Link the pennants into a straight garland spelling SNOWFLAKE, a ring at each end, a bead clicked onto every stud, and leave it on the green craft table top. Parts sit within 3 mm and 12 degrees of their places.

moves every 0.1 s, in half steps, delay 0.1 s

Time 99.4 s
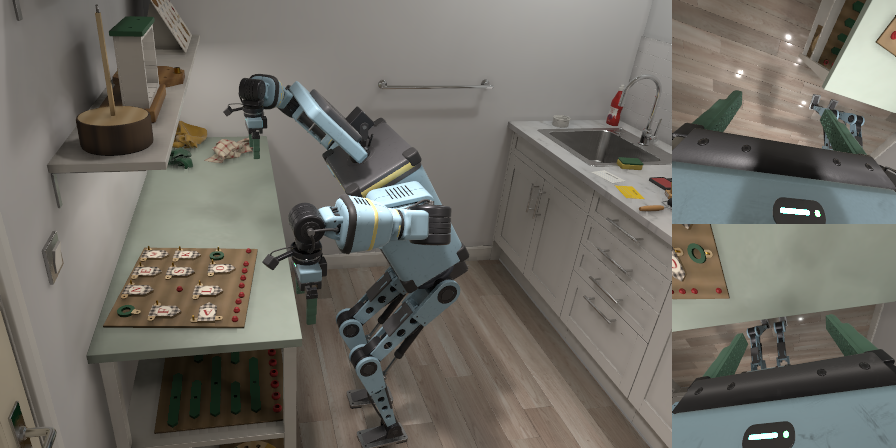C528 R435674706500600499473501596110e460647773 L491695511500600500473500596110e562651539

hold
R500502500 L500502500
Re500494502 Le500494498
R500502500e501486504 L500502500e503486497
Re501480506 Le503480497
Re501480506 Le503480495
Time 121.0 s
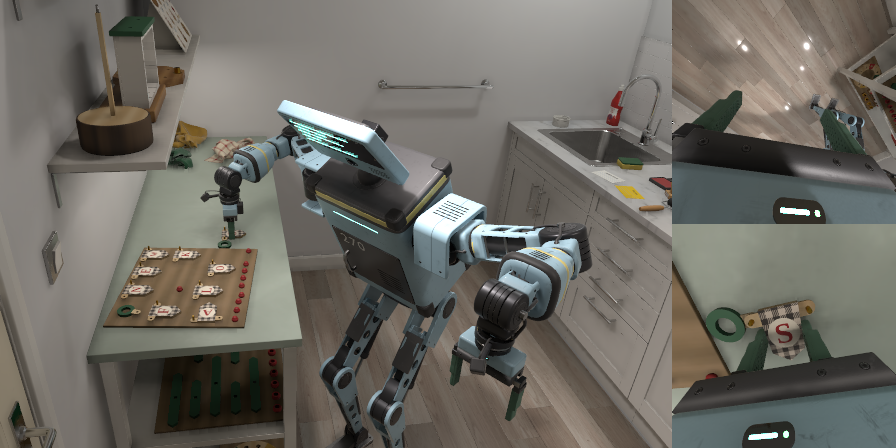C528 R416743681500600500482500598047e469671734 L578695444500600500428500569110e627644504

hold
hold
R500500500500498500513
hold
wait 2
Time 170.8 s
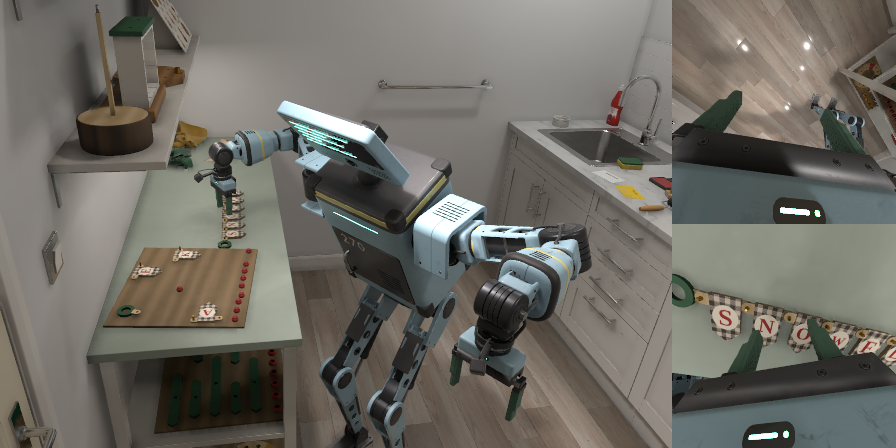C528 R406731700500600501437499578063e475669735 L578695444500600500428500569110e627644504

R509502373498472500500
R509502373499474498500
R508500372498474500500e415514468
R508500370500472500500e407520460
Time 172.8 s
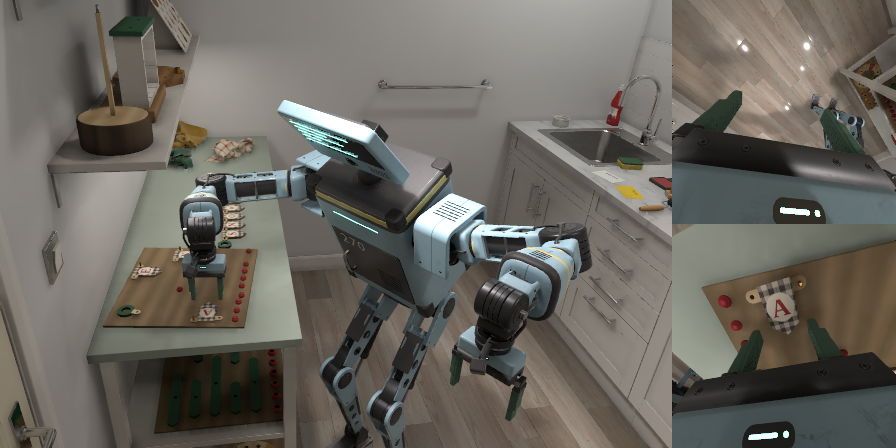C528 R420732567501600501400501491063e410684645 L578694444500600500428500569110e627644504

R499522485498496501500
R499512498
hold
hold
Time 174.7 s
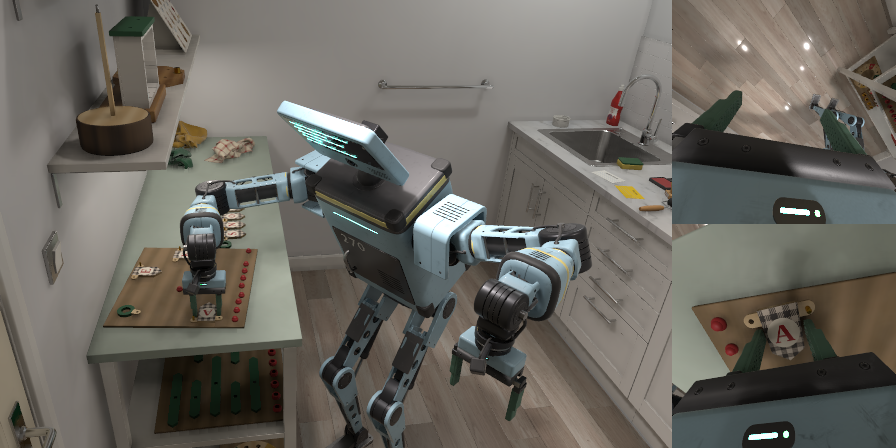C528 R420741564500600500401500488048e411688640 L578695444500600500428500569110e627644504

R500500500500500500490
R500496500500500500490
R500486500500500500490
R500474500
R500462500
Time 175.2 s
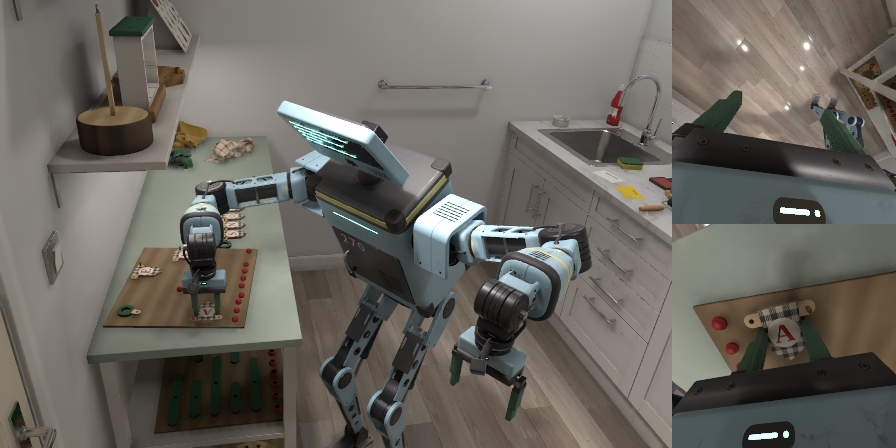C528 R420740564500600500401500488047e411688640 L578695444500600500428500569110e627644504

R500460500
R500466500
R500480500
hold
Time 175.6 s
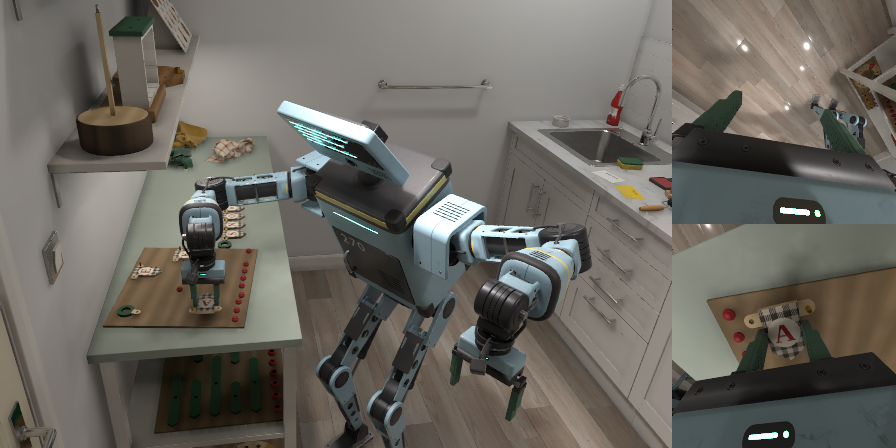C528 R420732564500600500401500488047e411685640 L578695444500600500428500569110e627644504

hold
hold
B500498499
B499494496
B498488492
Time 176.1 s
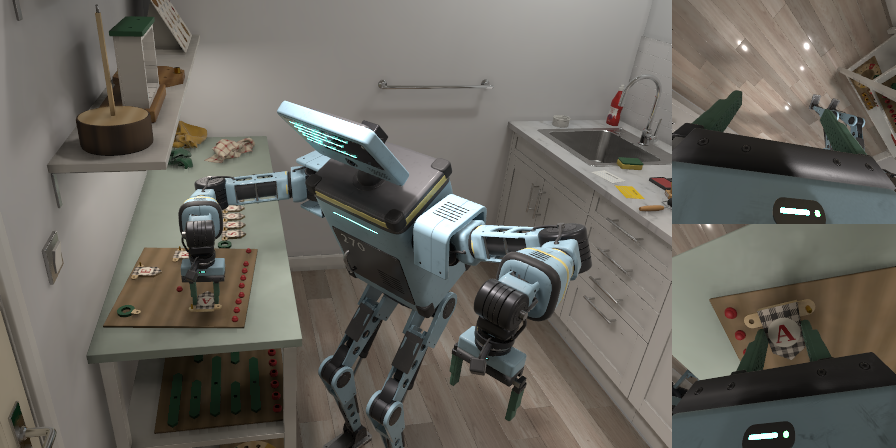C528 R420731564500600500401500488047e411684640 L578695444500600500428500569110e627644504

B497482487
B496477483
B495472480
B495468478
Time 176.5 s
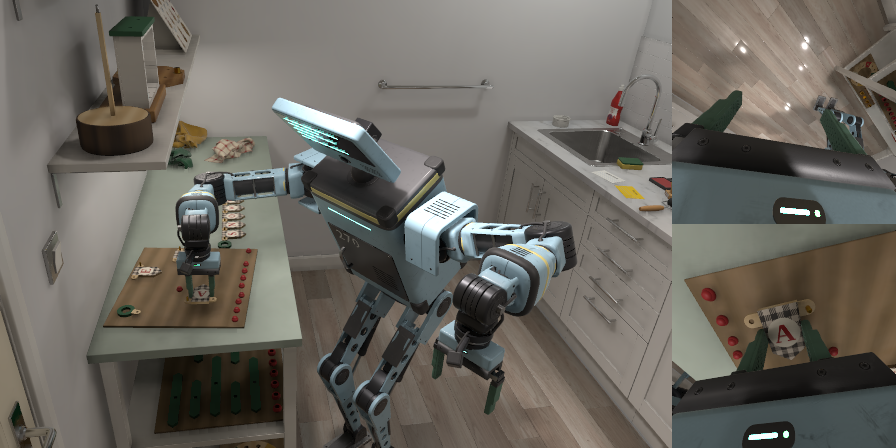C528 R414731574500600500400500491047e407684651 L568695449500600500430500572110e619644507

B494466476
B494465475
B494465475
B494466476
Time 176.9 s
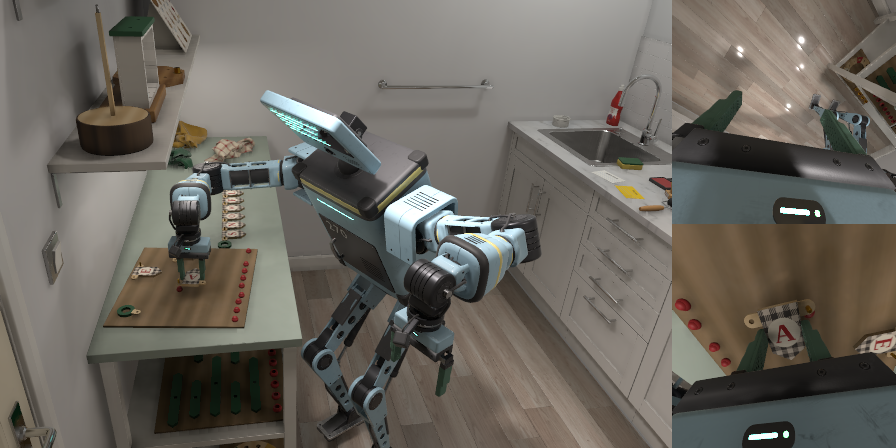C528 R402731596500600500400500498047e401684672 L547695460500600500436500577110e602644514

B495467477
B495471480
B496475483
B497481486
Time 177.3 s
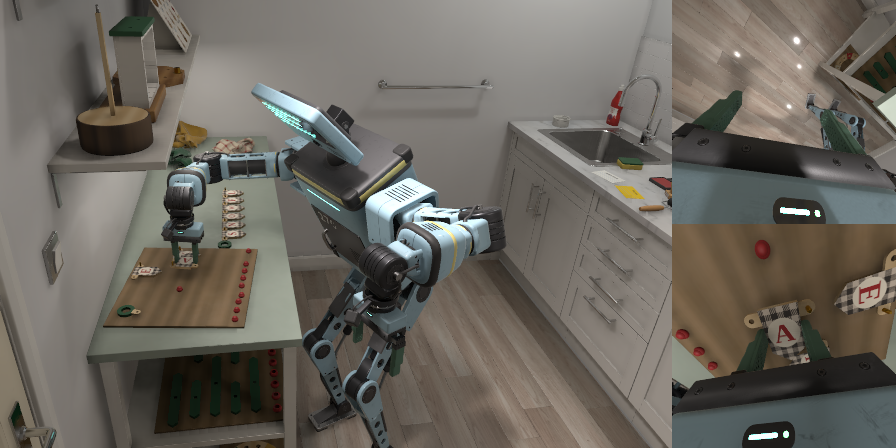C528 R392731618500600500400500505047e397685694 L528694473500600500441500581110e586644522

B498486490
B499492494
hold
hold
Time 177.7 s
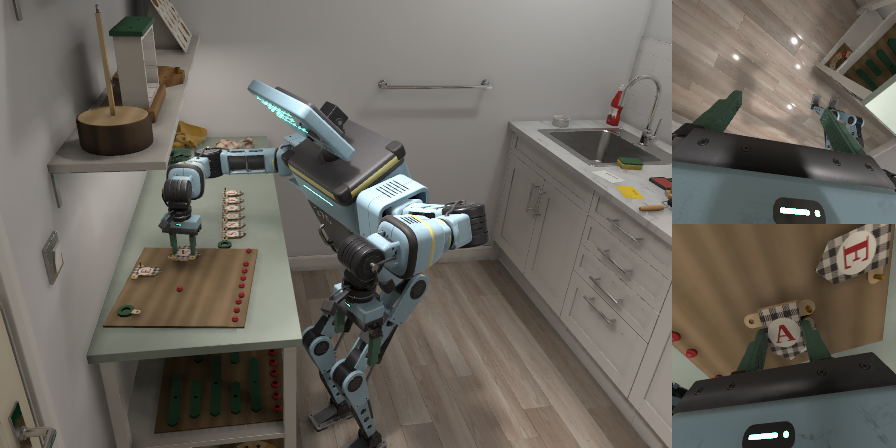C528 R388731628500600500400500508047e395685704 L519694479500600500444500583110e579644527

hold
hold
hold
R501500515500504500500
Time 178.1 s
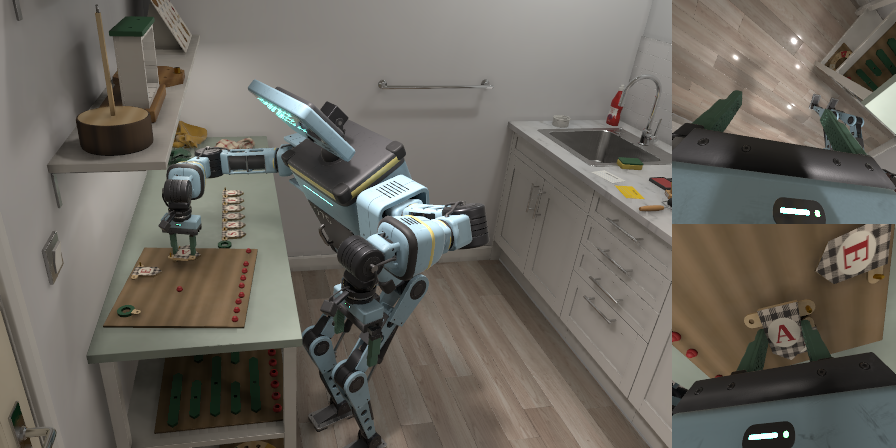C528 R389731627500600500400500508047e395684704 L519695478500600500444500583110e579644526

R503500531500508500500
R505500557500512500500
R505500581500518500500
R506500606500526500500
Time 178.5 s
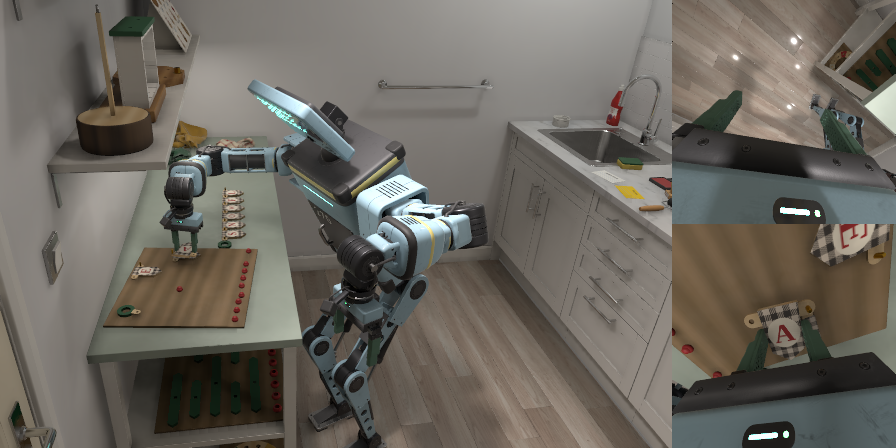C528 R389731634500600500401500514047e396685711 L519695478500600500444500583110e579644526

R508498621500530498500
R509498626500530498500
R511500628500530498500
R509498627500530500500
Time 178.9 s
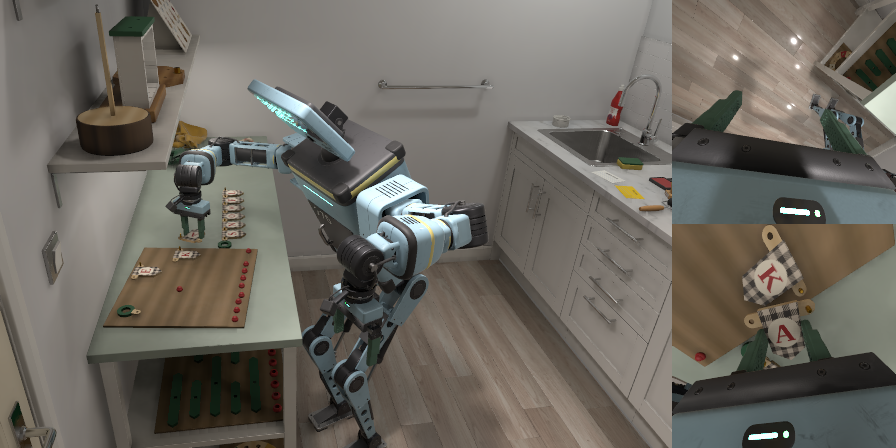C528 R390731659500600500406500534047e402684735 L519695478500600500444500583110e579644526

R509498627502530500500
R509498627502530499500
R509500627500530498500
R509500627500530500500
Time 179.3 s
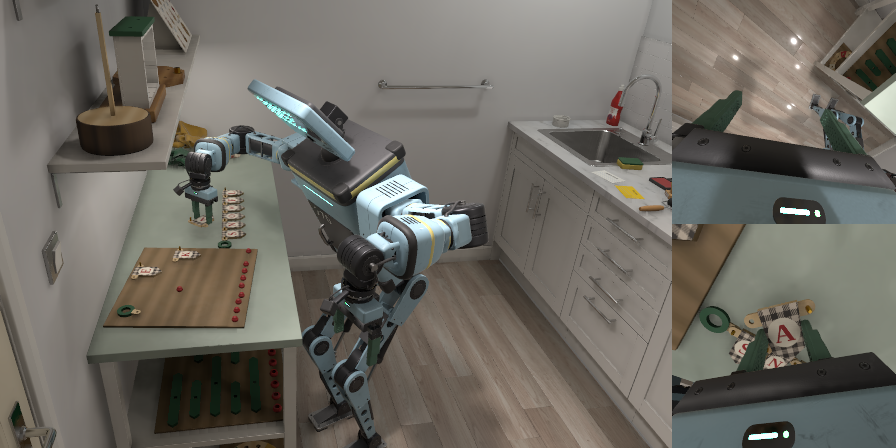C528 R391731686500600500416500554047e418680759 L519694478500600500444500583110e579644526

R511498628500530500500e602474573
R509498627500530500500
R509498627500530500500
R511500628502530499500
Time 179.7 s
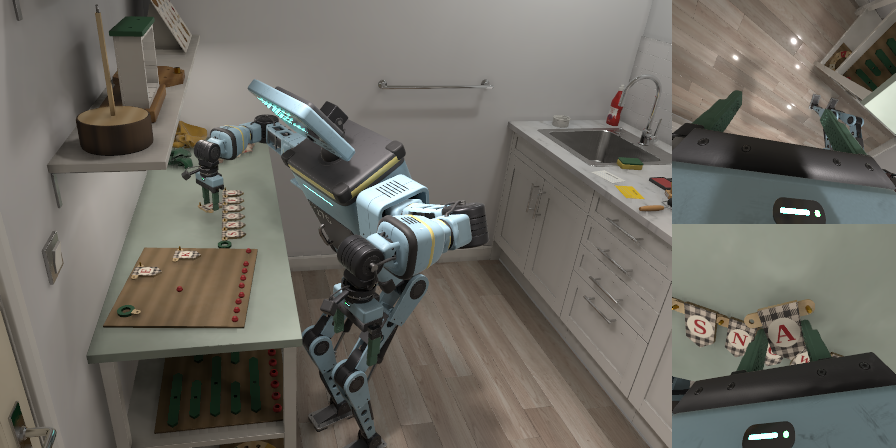C528 R392731713500600499430500571047e439674775 L519694478500600500444500583110e579644526

R511498628502530499500e590484529
R509500627502532500500e581490521
R509500627500532500500e574492516
R509498627500530500500e560488508
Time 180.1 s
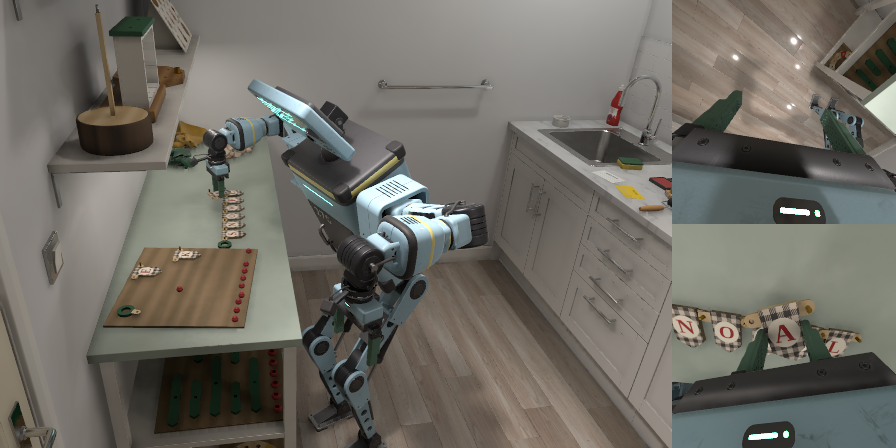C528 R394731741500600500448500585047e459671782 L519695478500600500444500583110e579644526

R509498627502530500500e550492506
R509498627502530500500e542494504
R508502621502528500500e528498503
R509518601502524499500e514502501
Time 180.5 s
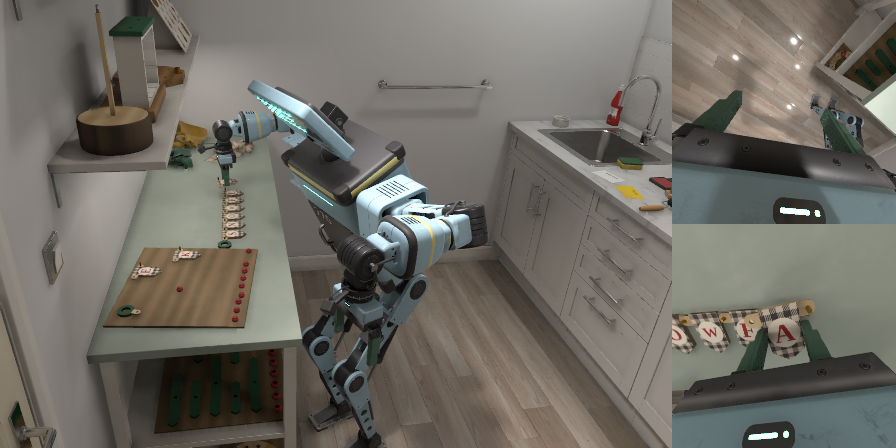C528 R395731768500600499469501595047e470669784 L519694478500600500444500583110e579644526

R505534573502518500500
R503540538
R501534513
R498518500500500500500
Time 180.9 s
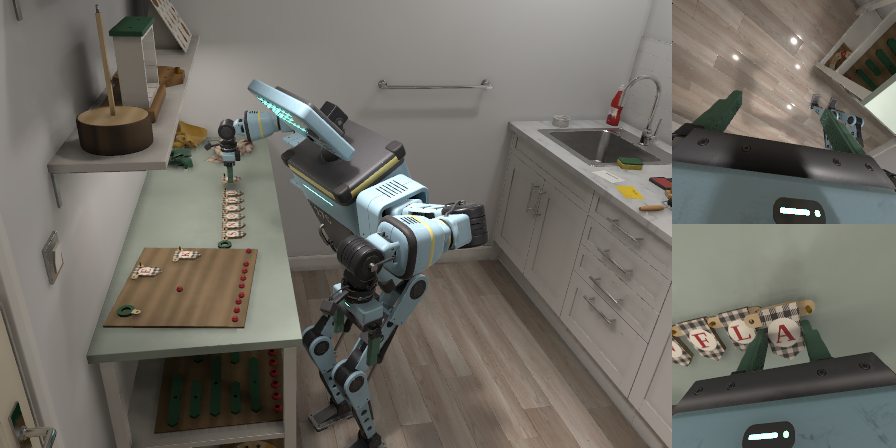C528 R396737785500600500481500598047e472670784 L519695478500600500444500583110e579644526

R499506498
hold
hold
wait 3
R501504496
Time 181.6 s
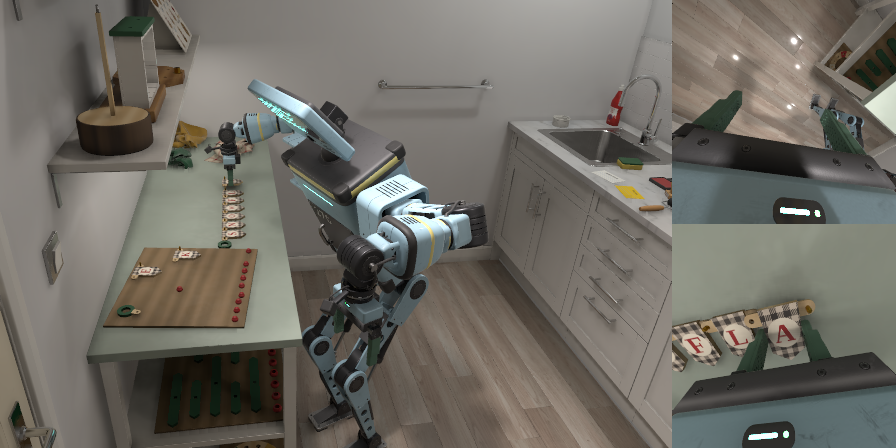C528 R396739785500600500481500598047e472670784 L519695478500600500444500583110e579644526

R503508495500502500500
R503514497
R502516500
R500516500
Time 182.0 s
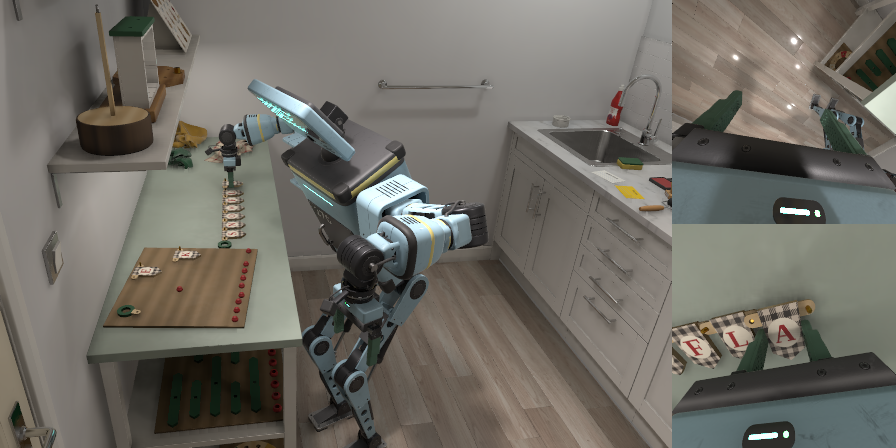C528 R396741784500600500482500598047e472670784 L519695478500600500444500583110e579644526

R500514500
R500510500
hold
hold
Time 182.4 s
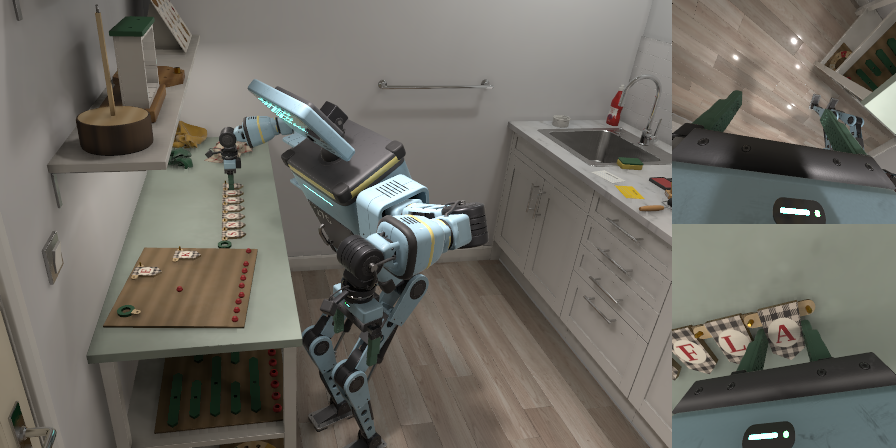C528 R396744784500600500482500598047e471671784 L519695478500600500444500583110e579644526

hold
hold
R500500500500500500513
hold
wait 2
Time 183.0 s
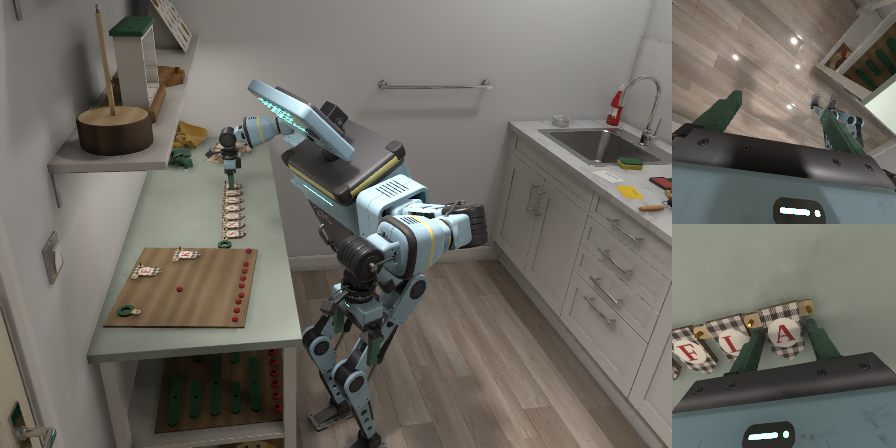C528 R396744784500600500482500598060e471671784 L519695478500600500444500583110e579644526

R500494500
R500480500
R499460496e508496500
R498440489e506494499
R495442460500502500503e504490499
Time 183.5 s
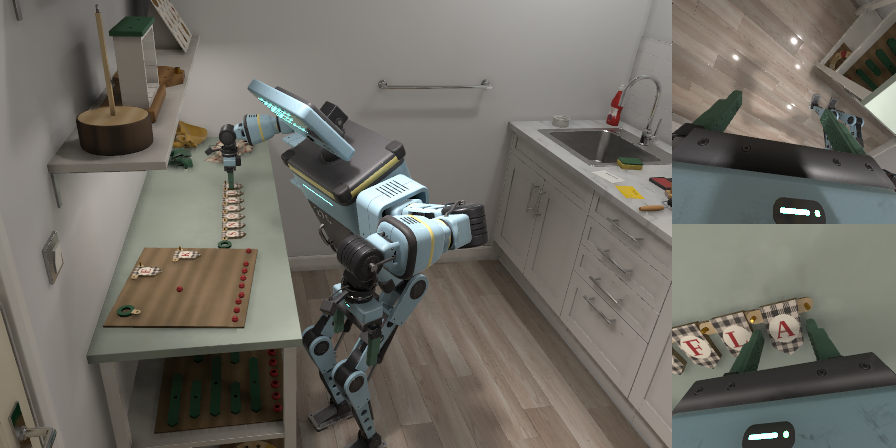C528 R396739784500600500482500598060e472670784 L519695478500600500444500583110e579644526

R491464418e488494499
R487486388500502500500e476498498
R485496379500504500500e464502498
R486500376e452504495
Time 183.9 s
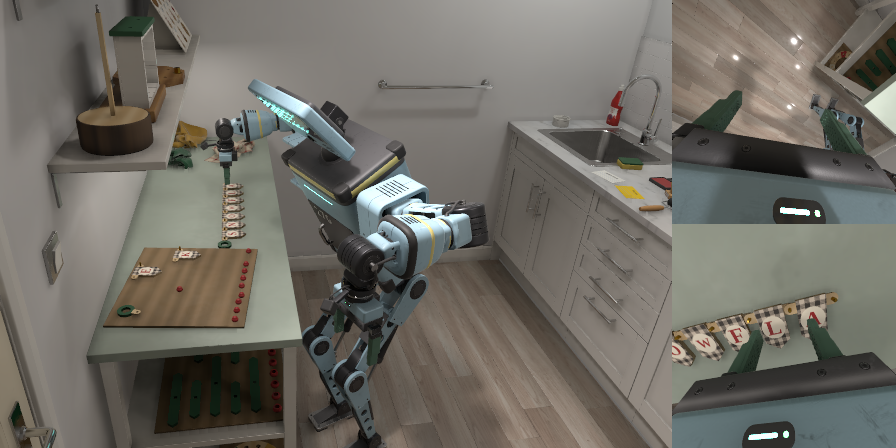C528 R395731769500600500483500599063e470669784 L519694478500600500444500583110e579644526

R486500376500502500500e444508493
R488502376500502500500
R486500377498504500500
R488500378498504500500
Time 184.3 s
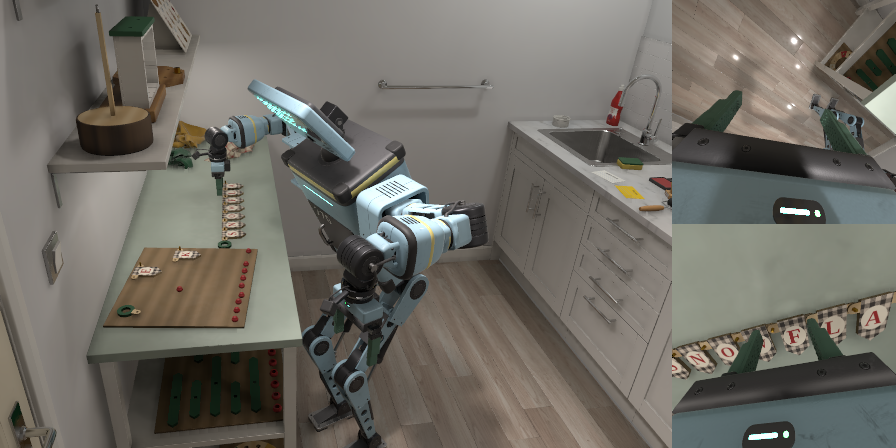C528 R393731742500600501486499599063e458670782 L519695478500600500444500583110e579644526

R486500377
R486500376500502500500
R488502376500504500500
R488502376
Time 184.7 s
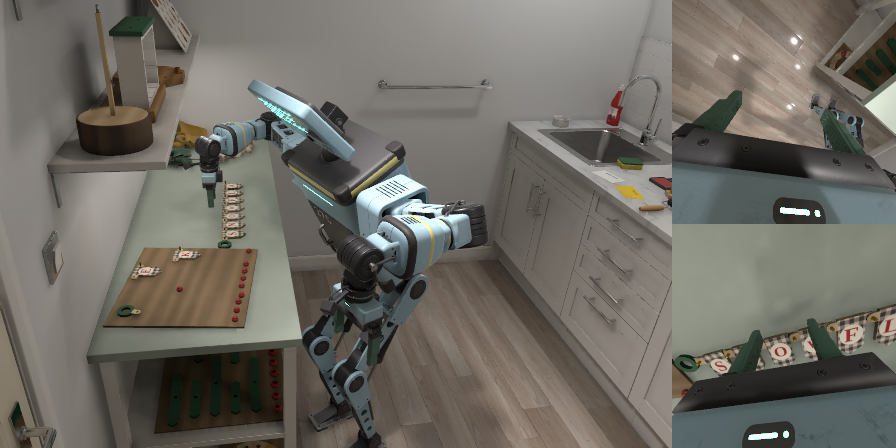C528 R391730716500600501488499599063e439673775 L519694478500600500444500583110e579644526

R486500377498504501500
R486500376
R488500376498504500500e412522411
R488500376
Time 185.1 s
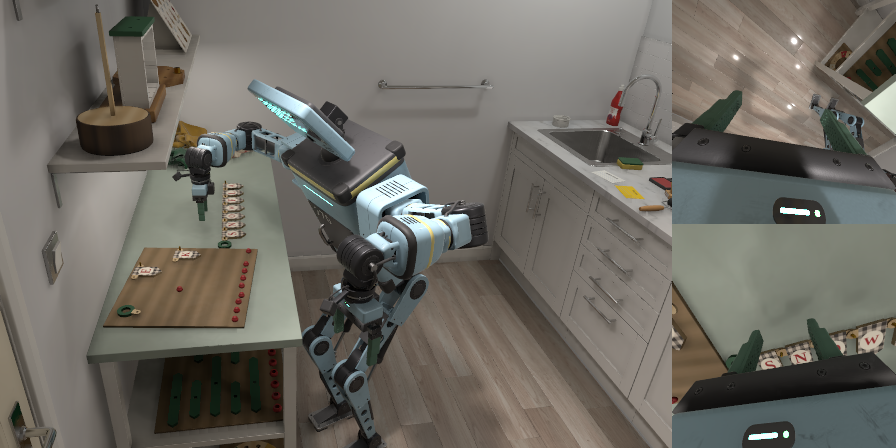C528 R389731689500600500491500600063e419680760 L519694478500600500444500583110e579644526

R486500377500502502500
R488502376500502502500
R488500378500504500500
R488504386e457506393
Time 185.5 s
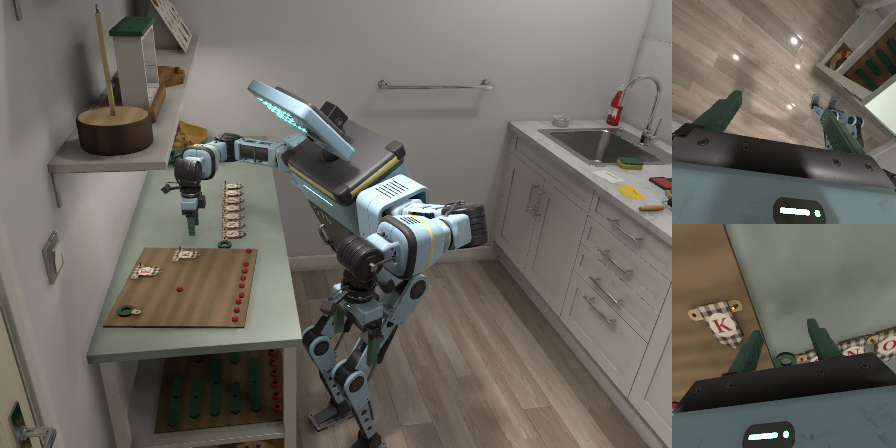C528 R387731662500600500493500600063e403684737 L519695478500600500444500583110e579644526

R490510401
R494516431498502501500
R498522465
R498520489
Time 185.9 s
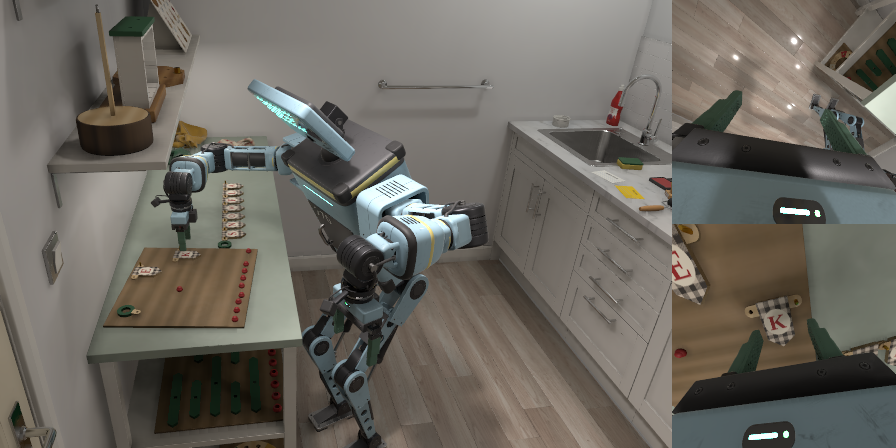C528 R385732642501600500495500600063e397686717 L519695478500600500444500583110e579644526

hold
R500502500
hold
hold
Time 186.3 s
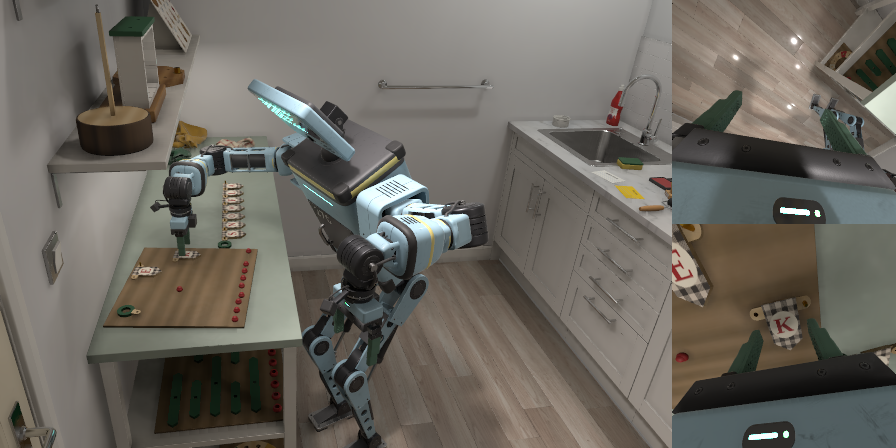C528 R385735640500600500495500600063e397687716 L519695478500600500444500583110e579644526

hold
R500512500
R500524500
R500530500
R500526500
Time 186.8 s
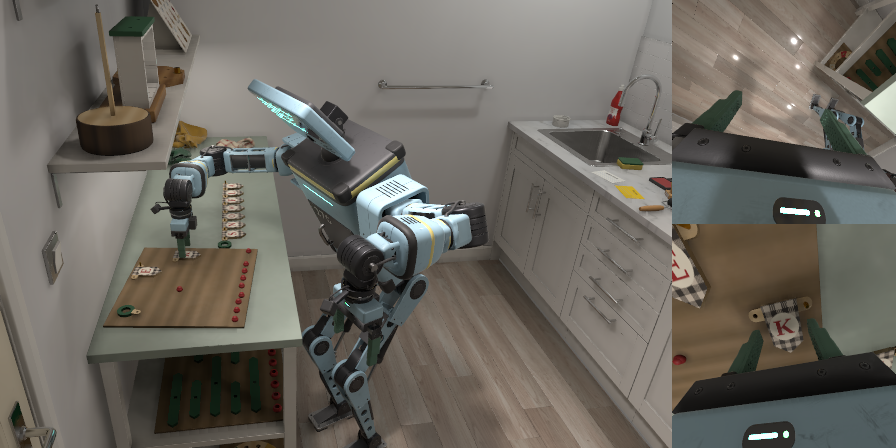C528 R385737640500600500495500600063e397688716 L519695478500600500444500583110e579644526

R500516498
hold
hold
hold
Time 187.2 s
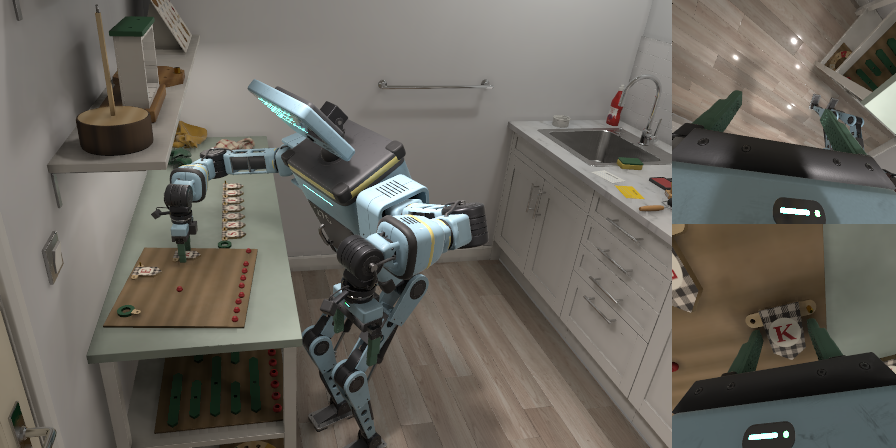C528 R385741640500600500495500600063e397690716 L519695478500600500444500583110e579644526

R500500502500498500460
R500500502500498500460
R500500500500500500460
R500500500500500500460
R500500500500500500490
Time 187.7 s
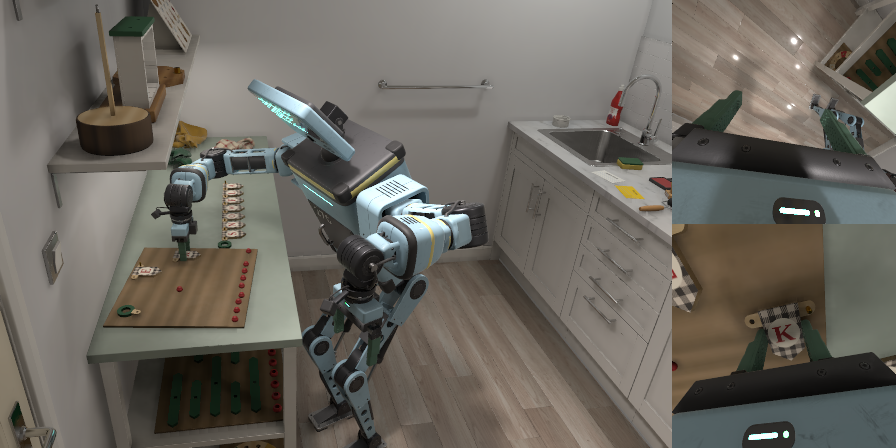C528 R385741640500600500494500600047e397690716 L519695478500600500444500583110e579644526

R500500500500500500490
R500492500500500500490
R500480500
R502464509
R502448527
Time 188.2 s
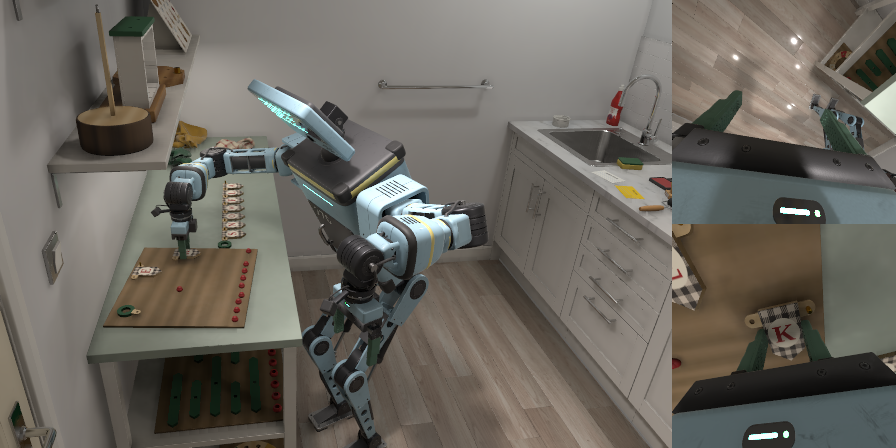C528 R385738640500600500494500600047e397689716 L519695478500600500444500583110e579644526

R504452561
R506474598500498500500e526480588
R508492621e542482611
R509498627500498498500e553482613
